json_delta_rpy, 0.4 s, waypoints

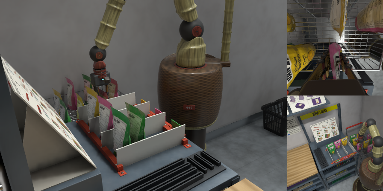R 255 -450 -13, -1 1 -100, -68 74 1, 28. Base. Camera 1493 -22 600, -90 -15 -40, -15 99 -3

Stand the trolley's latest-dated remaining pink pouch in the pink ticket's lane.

{"arm": {"position": {"x": 0.3, "y": 1.7, "z": 146.6}}, "base": {"forward": -0.1, "left": -0.1, "turn_left": 0.0}}
